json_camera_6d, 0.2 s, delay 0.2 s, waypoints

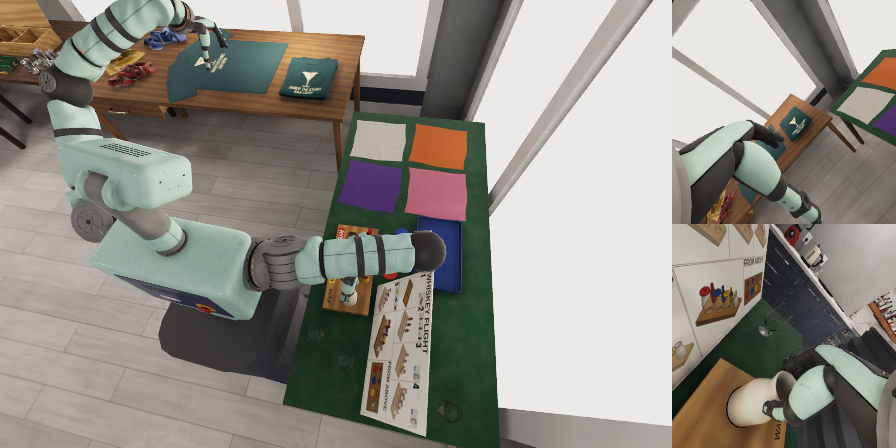R 46 236 1037, 2 49 87, -44 79 -43, 27, tips 13 18 104, 18 57 105, 4 58 105. L -321 -454 813, 6 48 87, -24 86 -46, 81, tips 13 10 103, 18 -89 104, 3 -90 105. Base. Camera 1129, -6 -48 -87
{"right": {"position": [0.046, 0.236, 1.037], "rotation": [0.896, 0.376, -0.236, -0.443, 0.786, -0.432], "gripper": 0.027, "thumb": [0.013, 0.018, 0.104], "index": [0.018, 0.057, 0.105], "middle": [0.004, 0.058, 0.105]}, "left": {"position": [-0.321, -0.454, 0.813], "rotation": [0.968, 0.184, -0.172, -0.243, 0.856, -0.456], "gripper": 0.081, "thumb": [0.013, 0.010, 0.103], "index": [0.018, -0.089, 0.104], "middle": [0.003, -0.090, 0.105]}, "base": [0.000, 0.000, 0.000]}

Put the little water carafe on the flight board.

{"right": {"position": [0.046, 0.236, 1.037], "rotation": [0.896, 0.376, -0.236, -0.443, 0.786, -0.432], "gripper": 0.013, "thumb": [0.014, 0.042, 0.097], "index": [0.018, 0.042, 0.100], "middle": [0.004, 0.048, 0.102]}, "left": {"position": [-0.321, -0.454, 0.812], "rotation": [0.968, 0.185, -0.170, -0.244, 0.855, -0.458], "gripper": 0.081, "thumb": [0.013, 0.010, 0.103], "index": [0.018, -0.089, 0.104], "middle": [0.003, -0.090, 0.105]}, "base": [0.000, 0.000, 0.000]}
